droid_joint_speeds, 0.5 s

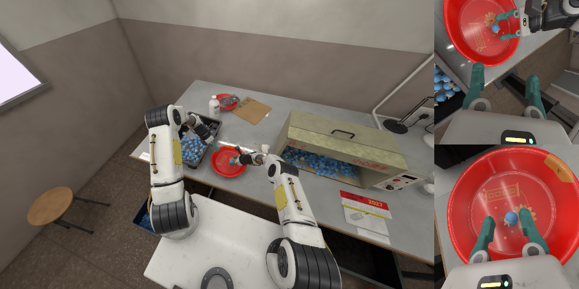R joints -10 95 15 51 56 32 58, 540 102 803, 13 68 -72, 98 -18 1, 42. L joints 32 55 18 89 20 52 -71, 490 217 972, -2 -55 -84, -59 -67 45, 72. Torso joints 782. Camera 15 28 1676, 57 21 -80, 34 -94 0

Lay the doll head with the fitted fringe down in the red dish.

[0.22, -0.56, 0.06, 0.68, 0.02, -0.06, -0.10, 0.00, 0.00, 0.00, 0.00, -0.01, 0.00, 0.00, 0.00, 0.00, 0.000]
